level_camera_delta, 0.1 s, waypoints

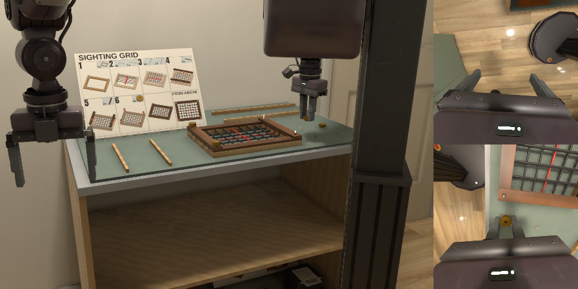R 286 367 1346, 0 100 0, -56 0 83, 24. L -283 302 712, 0 100 0, 98 0 21, 110. Base. Camera 463, 0 32 95, 100 0 0

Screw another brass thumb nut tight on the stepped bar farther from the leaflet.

R497506499500499500476 L501500500500500501500 B500499500
